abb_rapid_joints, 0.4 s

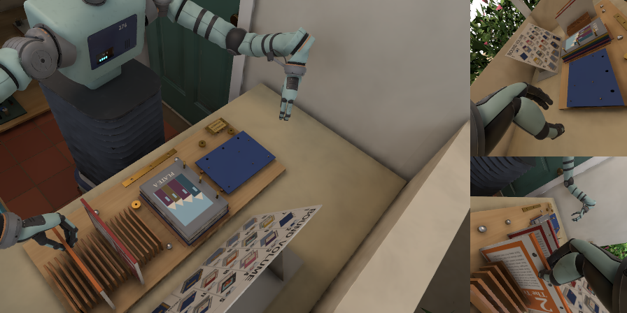R joints 29 88 -7 74 156 -94 -71, 505 -496 158, 38 2 -92, 11 99 7, 1, tips 13 33 104, 16 46 105, 4 46 106. L joints 74 33 -11 66 100 -112 4, 658 175 168, 0 0 -100, -53 85 0, 39, tips 12 -14 104, 18 -65 105, 4 -65 106. Torso joints 181. Base. Camera 910 -555 858, -29 55 -78, 81 58 10
T_ROB_R: MoveAbsJ [29.2,87.7,-7.4,74.1,155.9,-94.1,-70.8], vmax, fine, tool0;
T_ROB_R: g_MoveTo 1.0;
T_ROB_R: Set_thumb [13.0,32.6,104.2];
T_ROB_R: Set_index [15.9,46.1,104.8];
T_ROB_R: Set_middle [4.5,46.4,105.5];
T_ROB_L: MoveAbsJ [73.6,33.2,-10.9,65.8,100.3,-112.1,3.7], vmax, fine, tool0;
T_ROB_L: g_MoveTo 39.3;
T_ROB_L: Set_thumb [12.3,-13.5,104.0];
T_ROB_L: Set_index [17.7,-65.5,105.2];
T_ROB_L: Set_middle [3.6,-65.5,105.6];
Set_torso [181.3];
Set_base [0.0,0.0,0.0];

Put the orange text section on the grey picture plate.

T_ROB_R: MoveAbsJ [36.8,89.7,-6.9,73.5,157.1,-101.9,-61.4], vmax, fine, tool0;
T_ROB_R: g_MoveTo 0.0;
T_ROB_R: Set_thumb [16.1,60.6,89.5];
T_ROB_R: Set_index [16.8,29.5,96.5];
T_ROB_R: Set_middle [4.5,35.9,99.7];
T_ROB_L: MoveAbsJ [73.5,33.4,-10.8,66.0,100.5,-112.2,3.8], vmax, fine, tool0;
T_ROB_L: Set_thumb [12.4,-13.4,104.0];
T_ROB_L: Set_index [17.7,-65.7,105.2];
T_ROB_L: Set_middle [3.6,-65.7,105.6];
Set_base [0.0,-0.1,0.0];
